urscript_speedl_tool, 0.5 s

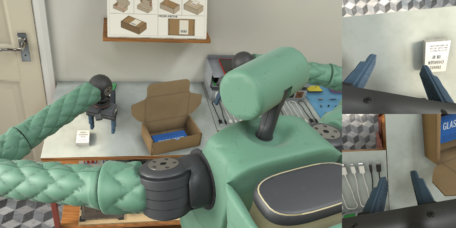R 292 910 1288, -24 97 6, -91 -21 -36, 40. L -194 980 1150, 0 100 5, -98 -1 20, 77. Base. Camera 1062, 5 61 79, 100 -8 0

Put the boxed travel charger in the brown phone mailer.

speedl(in_tool([0.000, 0.002, 0.000, 0.00, 0.00, 0.00]), a=5) # right
rq_move(161) # right
speedl(in_tool([0.009, 0.151, 0.040, 0.00, 0.09, -0.55]), a=5) # left
rq_move(76) # left
set_base([0.000, 0.000, 0.000])
